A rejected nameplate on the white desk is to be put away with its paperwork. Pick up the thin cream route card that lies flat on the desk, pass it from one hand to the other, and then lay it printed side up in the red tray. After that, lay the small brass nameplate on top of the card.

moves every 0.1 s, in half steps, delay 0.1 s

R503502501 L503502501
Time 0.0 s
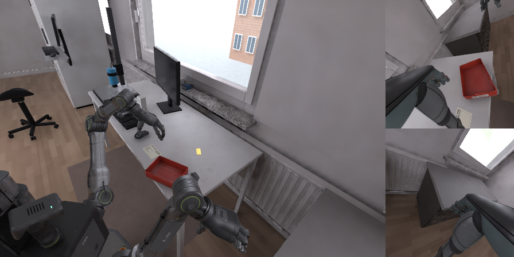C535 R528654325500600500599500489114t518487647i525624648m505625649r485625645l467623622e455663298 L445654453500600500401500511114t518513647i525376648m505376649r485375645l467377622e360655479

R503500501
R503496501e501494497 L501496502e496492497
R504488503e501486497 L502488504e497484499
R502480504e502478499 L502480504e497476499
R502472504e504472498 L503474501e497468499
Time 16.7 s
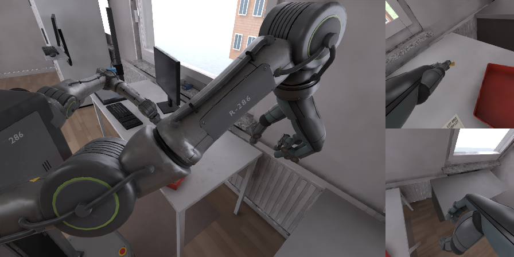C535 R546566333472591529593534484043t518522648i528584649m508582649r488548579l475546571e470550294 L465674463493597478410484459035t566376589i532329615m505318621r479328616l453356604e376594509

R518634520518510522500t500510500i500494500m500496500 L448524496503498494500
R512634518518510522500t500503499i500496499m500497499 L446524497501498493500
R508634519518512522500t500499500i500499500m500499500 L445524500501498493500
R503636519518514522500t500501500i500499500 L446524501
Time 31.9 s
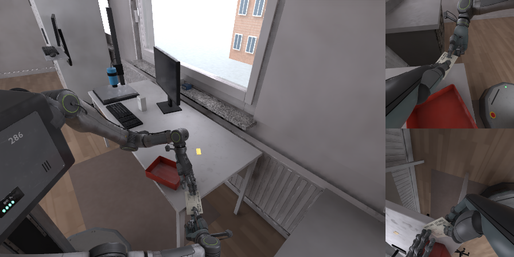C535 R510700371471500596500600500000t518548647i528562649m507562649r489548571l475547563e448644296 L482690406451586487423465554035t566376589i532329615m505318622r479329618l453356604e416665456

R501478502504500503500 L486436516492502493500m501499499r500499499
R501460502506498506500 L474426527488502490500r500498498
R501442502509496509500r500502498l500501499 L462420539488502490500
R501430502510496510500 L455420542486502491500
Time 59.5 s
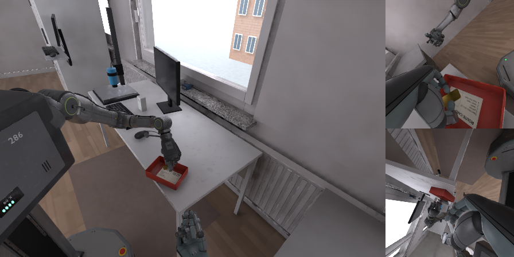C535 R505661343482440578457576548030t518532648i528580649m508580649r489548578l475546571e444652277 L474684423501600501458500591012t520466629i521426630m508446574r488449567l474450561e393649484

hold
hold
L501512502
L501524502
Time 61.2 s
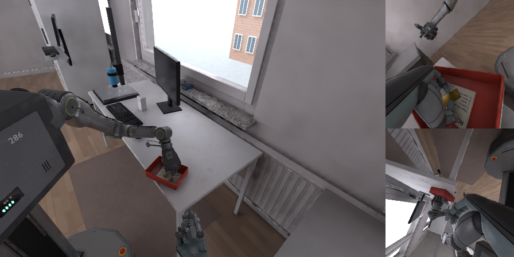C535 R505662343482440578457576548030t518532648i528580649m508580649r489548578l475546571e444652277 L474700423500600500458500591012t520466629i521426630m508446574r488449567l474450561e389660474

Lt500500499i500501500
Lt500501500i500499500
hold
Lt500502500i500498500
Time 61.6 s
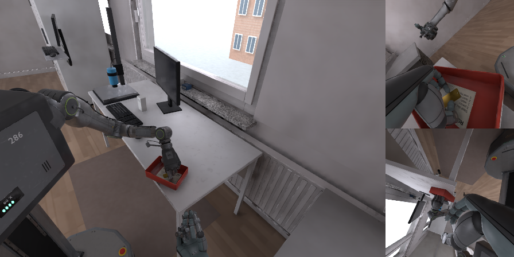C535 R505662343482440578457576548030t518532648i528580649m508580649r489548578l475546571e444652277 L474700423500600500458500591013t521467628i521425630m508446574r488449567l474450561e389660474

Li500498500
Lt499504500i499495500
Lt499502500i499494500
hold
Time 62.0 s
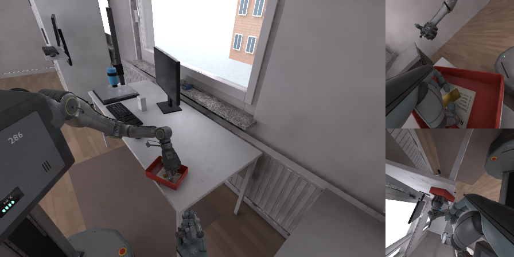C535 R505662343482440578457576548030t518532648i528580649m508580649r489548578l475546571e444652277 L474700423500600500458500591019t520470628i520420630m508446574r488449567l474450561e389660474

hold
L504500503
L504494503
L501478502m500501502r500501502l500501501
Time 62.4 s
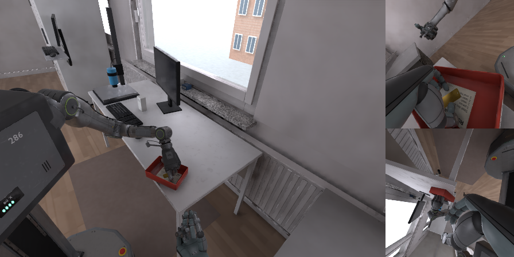C535 R505662343482440578457576548030t518532648i528580649m508580649r489548578l475546571e444652277 L474700423500600500458500591020t520470628i520418630m508446574r488449567l474450561e389660474

L501458502m500501507r500502505l500500503
L500436500t500499500i500501500m500502509r500501504l500501505
L496418497m500501509r500501508l501504505
L488410490m500500506r500501506l501502505
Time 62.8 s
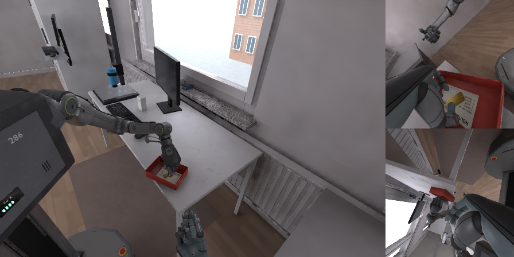C535 R505662343482440578457576548030t518532648i528580649m508580649r489548578l475546571e444652277 L473689423500600501458500591018t520469628i520419630m508449584r488451573l474452566e391653481

L475410484m500500504r500501505l501501504
L467414477t500504500i500496500m500500502
L460420471t499506500i499494500l500500502
L464434474t500505500r500500501
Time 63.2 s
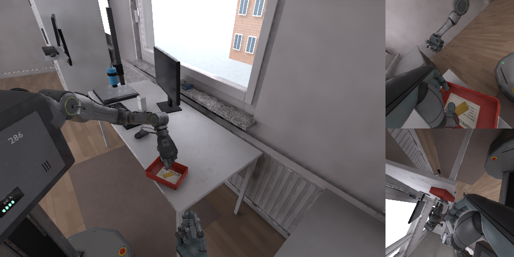C535 R505662343482440578457576548030t518532648i528580649m508580649r489548578l475546571e444652277 L469674419501600501458499591021t520471628i520417630m508449588r488452578l475453570e393645487

L471452479
L483470489
hold
hold
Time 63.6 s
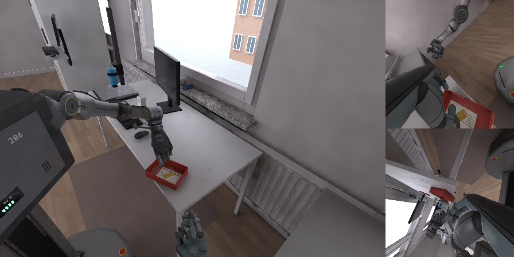C535 R505662343482440578457576548030t518532648i528580649m508580649r489548578l475546571e444652277 L463665416500600501458499591026t520475628i519413630m508449588r488452579l474453571e395637492

hold
hold
hold
hold
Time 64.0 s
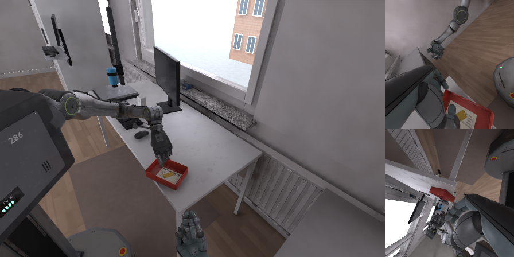C535 R505662343482440578457576548030t518532648i528580649m508580649r489548578l475546571e444652277 L463665416500600500458500591026t520475628i519413630m508449588r488452579l474453571e395636493

hold
hold
hold
hold
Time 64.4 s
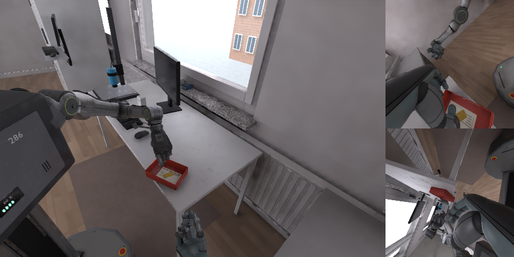C535 R505662343482440578457576548030t518532648i528580649m508580649r489548578l475546571e444652277 L463665416500600500458500591026t520475628i519413630m508449588r488452579l474453571e395636493

hold
hold
hold
hold
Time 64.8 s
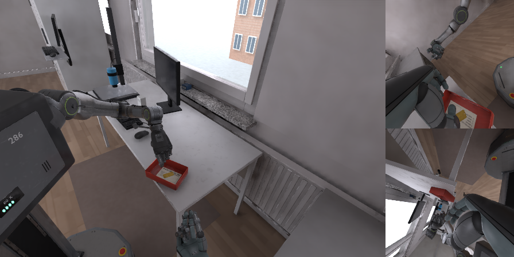C535 R505662343482440578457576548030t518532648i528580649m508580649r489548578l475546571e444652277 L463665416500600500458500591026t520475628i519413630m508449588r488452579l474453571e395636493

done
